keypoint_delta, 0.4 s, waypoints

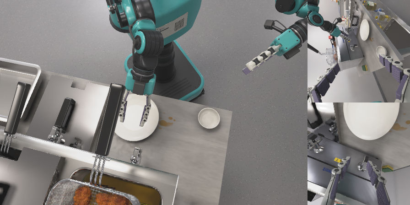R -110 723 204, -26 74 -62, 97 18 -19, 53. L 257 677 343, -80 37 -47, 23 92 33, 116. Camera 911, -5 94 33, 100 6 0

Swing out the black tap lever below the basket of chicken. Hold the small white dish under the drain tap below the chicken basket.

R519558475519483469511458463 L486546451551505444454561612
